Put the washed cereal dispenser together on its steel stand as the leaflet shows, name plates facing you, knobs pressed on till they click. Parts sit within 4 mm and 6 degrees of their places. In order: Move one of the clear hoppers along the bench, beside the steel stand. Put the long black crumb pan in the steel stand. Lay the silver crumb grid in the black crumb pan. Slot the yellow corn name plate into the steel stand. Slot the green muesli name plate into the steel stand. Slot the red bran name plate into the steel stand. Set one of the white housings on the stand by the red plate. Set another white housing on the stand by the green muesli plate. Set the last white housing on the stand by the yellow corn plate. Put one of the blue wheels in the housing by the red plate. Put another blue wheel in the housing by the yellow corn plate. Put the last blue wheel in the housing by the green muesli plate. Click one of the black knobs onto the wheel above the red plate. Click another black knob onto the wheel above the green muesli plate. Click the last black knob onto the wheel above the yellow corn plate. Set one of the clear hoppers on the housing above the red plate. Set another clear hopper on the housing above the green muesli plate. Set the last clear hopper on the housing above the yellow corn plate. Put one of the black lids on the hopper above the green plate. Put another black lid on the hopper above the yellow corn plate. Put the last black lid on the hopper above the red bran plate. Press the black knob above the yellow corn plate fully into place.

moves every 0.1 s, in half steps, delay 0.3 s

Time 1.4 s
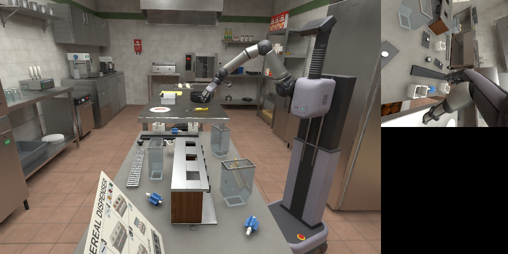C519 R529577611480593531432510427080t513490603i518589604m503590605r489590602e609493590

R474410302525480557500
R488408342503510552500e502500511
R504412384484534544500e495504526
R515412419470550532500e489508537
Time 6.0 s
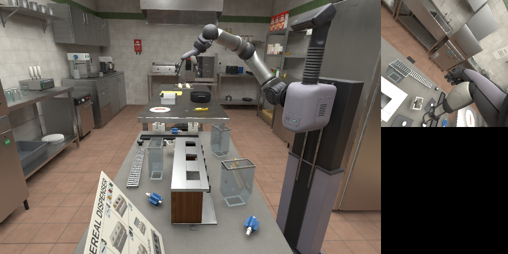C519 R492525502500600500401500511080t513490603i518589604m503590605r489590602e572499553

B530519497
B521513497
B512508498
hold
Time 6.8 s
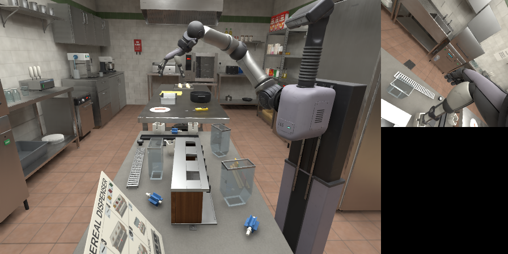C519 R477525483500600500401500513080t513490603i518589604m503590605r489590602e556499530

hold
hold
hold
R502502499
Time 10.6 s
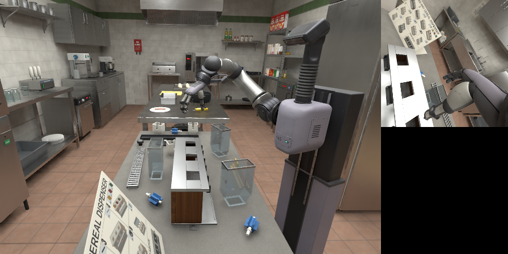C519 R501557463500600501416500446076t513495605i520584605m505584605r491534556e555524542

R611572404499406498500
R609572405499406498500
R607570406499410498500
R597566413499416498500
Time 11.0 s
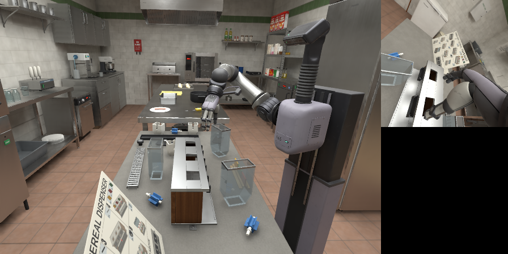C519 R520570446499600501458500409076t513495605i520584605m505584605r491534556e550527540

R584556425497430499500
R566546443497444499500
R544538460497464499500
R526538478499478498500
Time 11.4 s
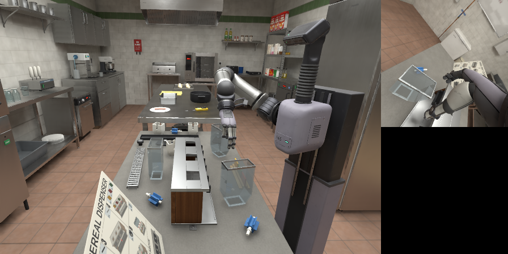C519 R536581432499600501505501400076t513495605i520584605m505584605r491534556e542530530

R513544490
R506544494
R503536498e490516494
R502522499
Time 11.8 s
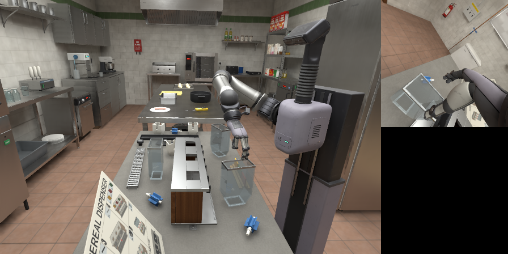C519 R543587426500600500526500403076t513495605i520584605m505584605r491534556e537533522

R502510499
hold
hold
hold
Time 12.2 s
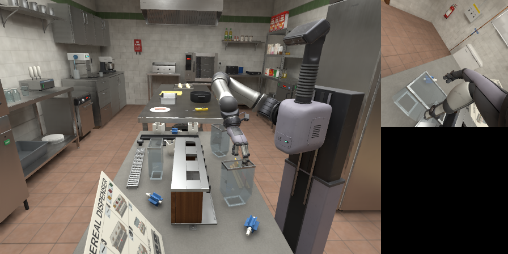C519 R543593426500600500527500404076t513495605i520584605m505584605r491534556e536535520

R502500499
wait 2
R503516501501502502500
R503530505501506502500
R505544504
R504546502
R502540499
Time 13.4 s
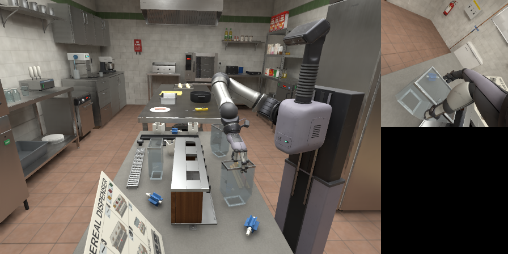C519 R544600427500600500524500403076t513495605i520584605m505584605r491534556e535536520

hold
hold
hold
Rt500504500i500496500m500496500
Rt500505500i500495500m500495500
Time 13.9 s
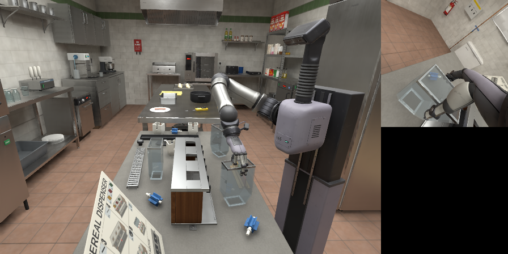C519 R544603427500600500524500403076t513495605i520584605m505584605r491534556e535536519

Ri500495500m500495500
Rt500504500i500495500m500495500
Rt500504500i500495500m500495500
Rt500504500i500495500m500495500
Rt500504500i500495500m500495500
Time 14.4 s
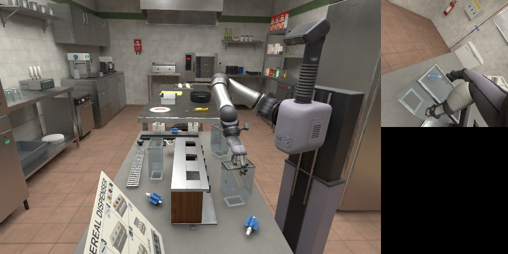C519 R544603427500600500524500403067t513499605i520579605m505579605r491534556e535536519

Rt500504500i500495500m500495500
Rt500501500i500495500m500495500
Rt500507500i500497500m500497500r500500499
Rt501522498i500492499m500492498r500500498
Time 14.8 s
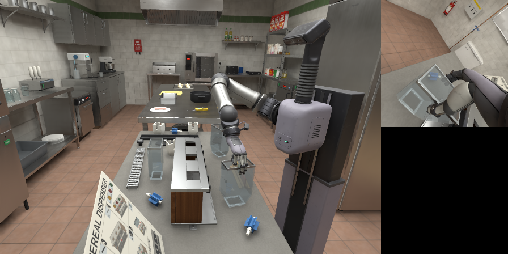C519 R544603427500600500524500403057t513504605i520573605m505573605r491534556e535536519

Rt502535494i499485499m500486497r500500497
Rt502537492i499483498m499483496
Rt503537491i499480497m499481495r500500498
Rr500500498
Rr500500498
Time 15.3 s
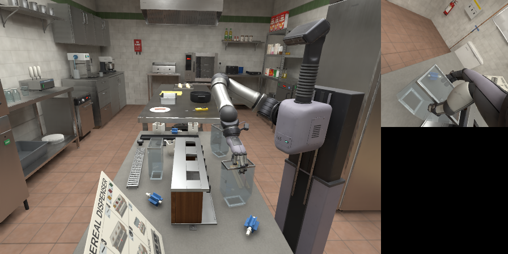C519 R544603427500600500524500403052t513506605i520571605m505571605r491534553e535536519

Ri498480497r500500498
hold
Rr500501498
R501486497
R501464497
R497432488500502500500r500501498
R494404478500504500500e512476497
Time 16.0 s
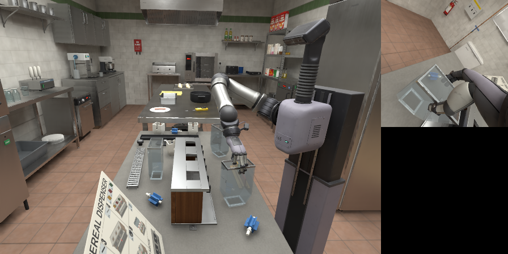C519 R544603427500600500524500403052t513507605i519571605m505571605r491534550e535536519

R489382465500506500500e513470483
R484368454500508500500e515466470
R479364445500508500500
R476366435500508500500
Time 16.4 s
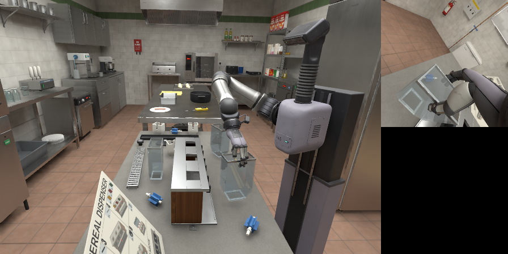C519 R543595425500600500523500403052t513507605i519571605m505571605r491536547e536534519

R470378425500508500500
R462394408500508500500
R456418394500508500500
R449442379500508500500
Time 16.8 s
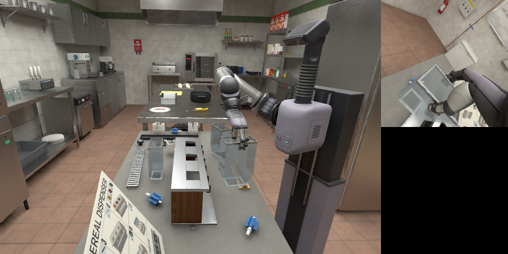C519 R539572416500600500519500402052t513507605i519571605m505571605r491536547e538528514

R445472372498510501500
R444502370498510501500
R449538382499510503500
R457572400499510503500
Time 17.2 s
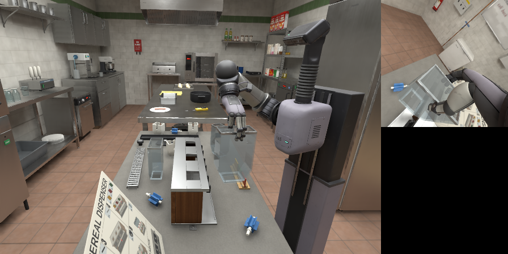C519 R531559400500600501514501401052t513507605i519571605m505571605r491536547e540525497

R468602426499510503500e497566428
R477624453498510501500
R486636476498510501500t501536491r500501500
R492642491498508501500
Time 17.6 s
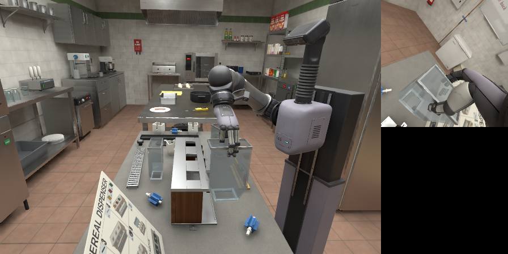C519 R524565382500600501509501400052t513507605i519571605m505571605r491536547e543531475

R499628498498506501500
R503604501
R503572501
R503542501
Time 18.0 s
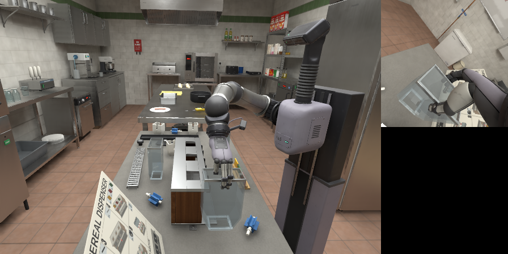C519 R521587377500600501504501400052t512507605i519571605m505571605r491537547e540540471

R503520501
R503508501
hold
hold
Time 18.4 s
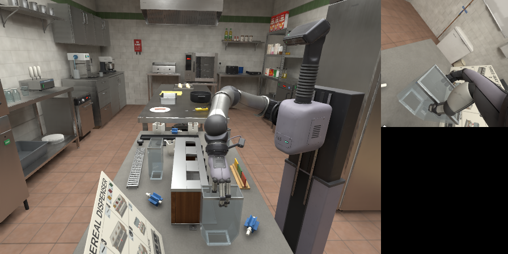C519 R521599377500600500503500400052t512507604i519571605m505571605r491537547e538545471

Rt504536491
hold
hold
hold
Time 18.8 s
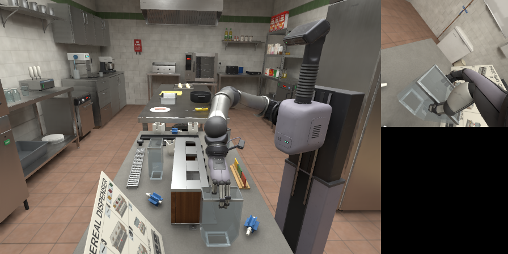C519 R521600377500600500503500400052t512507605i519571605m505571605r491537547e538546471

hold
R504496502
hold
hold
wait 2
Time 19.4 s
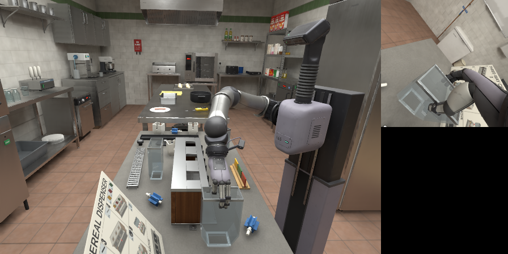C519 R521599377500600500503500400052t513507605i519571605m505571605r491537547e538546471

R500508500
R500516500
R502520499
R502516499
R502510499
R503504501
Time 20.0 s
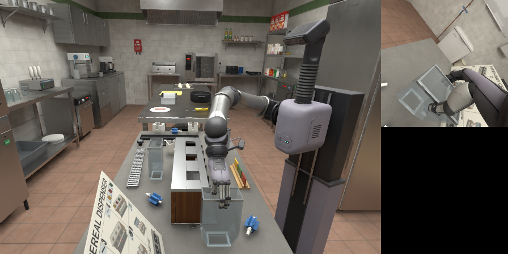C519 R521601377500600500503500400052t513507605i519571605m505571605r491537547e538546471

hold
hold
hold
Rt501528495i499485498m500485497
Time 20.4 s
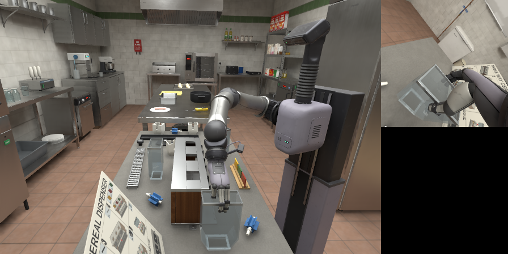C519 R521603377500600500503500400052t513507604i519571605m505571605r491537547e538547471

Rt500510500i500495500m500495500
Rt500499500i500501500m500501500
Rt500498500i500502500m500502500
R503500501502500499500t500498500i500503500m500503500
Rt500497500i500504500m500504500
Rt500490499i500511500m500511500r500498503
Rt500492500i500509500r500498505
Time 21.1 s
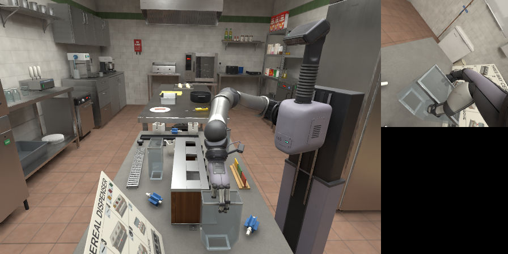C519 R521603377500600500503500400056t513504604i519573605m505573605r491537547e538547471

Rt500496500i500504500m500505500r500498506
Rm500499500r500499505
Rm500499500
Rm500499500
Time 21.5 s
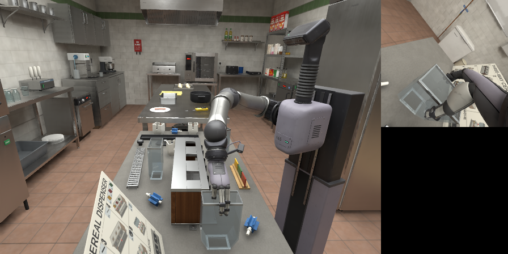C519 R521603377500600501503501400076t512495604i520584605m505583605r491535551e538547471

Rr500500501
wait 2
R502474499t500499500i500501500m500501500
R502450499
R501426502
R499420510
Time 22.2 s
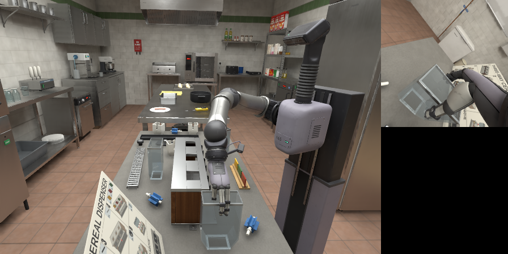C519 R521603377500600501503501400074t512496604i519583606m505582605r491534555e538547471

R491430547e490464550
R480446588e475462591
R469464632e464464632
R463480659e468470654
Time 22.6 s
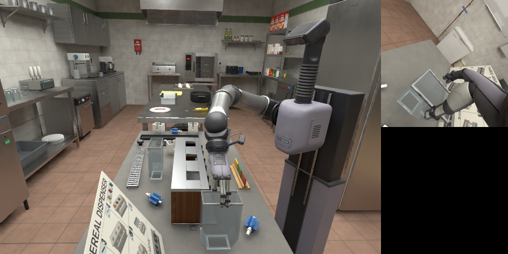C519 R521594378500600501503501400076t512495604i520584606m505583605r491534555e539543471

R462490671e475482663
R462496676e487494663
R462498676e498506662
R462500676e509518657
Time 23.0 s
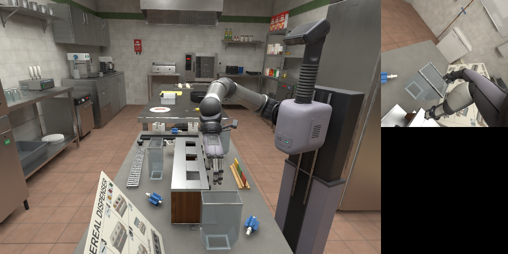C519 R517587394500600501503501400076t512495604i520584606m505583605r491534555e534537488

R462500676e519526651
R462500676e529534643
R461500674502502499500e537538634
R461500669502506499500e542542622
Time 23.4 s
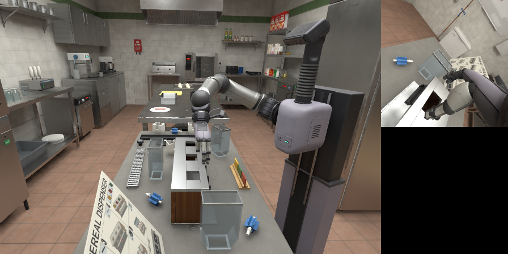C519 R511587418500600500503500400076t512495604i520584606m505583605r491534555e533537514

R466502650502520496500
R471500631501536495500
R470500629501558490500
R467498640497574488500
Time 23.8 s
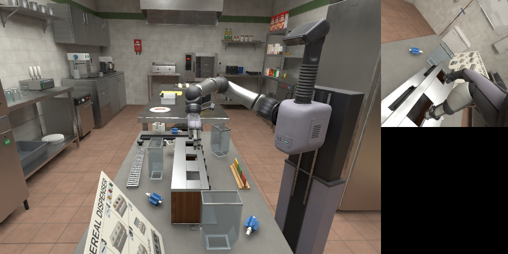C519 R504587449500600500502500400076t512495604i520584606m505583605r491534555e538543536

R462500660496586486500
R461500669494594485500
R459500675491596484500
R461500674489598486500
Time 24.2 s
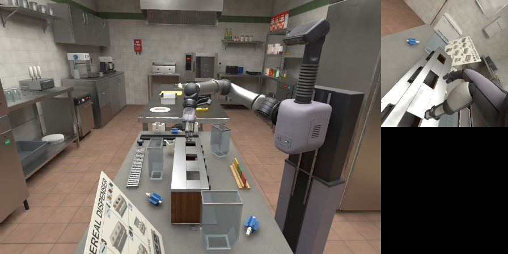C519 R498587470504600499477500403076t512495604i520584606m505583605r491534555e547548551

R459500675488598488500
R459500675488600491500
R460500677486600492500
R461500678485600495500
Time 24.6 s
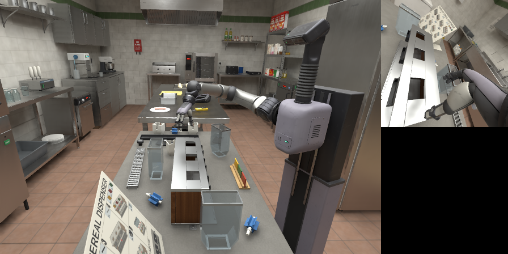C519 R492587497510599491432500427076t512495604i519584606m505583605r491534555e560559564

R462500680485600497500
R462500680485600497500
R461498678484600500500
R463498677485598502500
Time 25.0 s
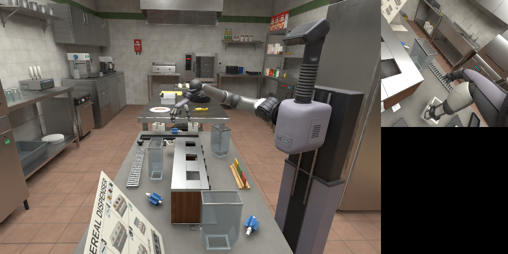C519 R485587524506597478404500472076t512495604i519584606m505583605r491534555e569572569

R463500677487598505500
R464506675488598507500
R465524665489598509500
R469548648490596511500
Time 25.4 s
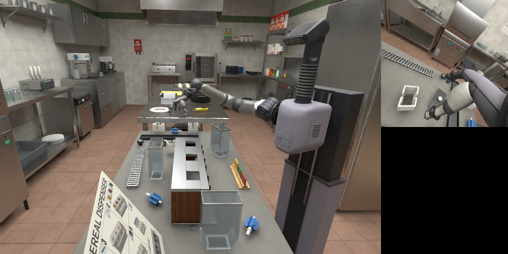C519 R480587549495595469402500518076t512495604i519584606m505583605r491534555e573577570

R475584619494594513500
R483616589495592515500
R491638552497590515500
R495644524497586515500
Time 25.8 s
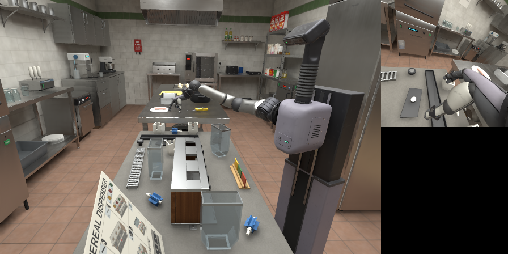C519 R473590579473592471429501570076t512495604i519584606m505583605r491534555e572576570

R499632505498572513500
R502614499500558512500
R503592498500536507500
R503574501500520504500
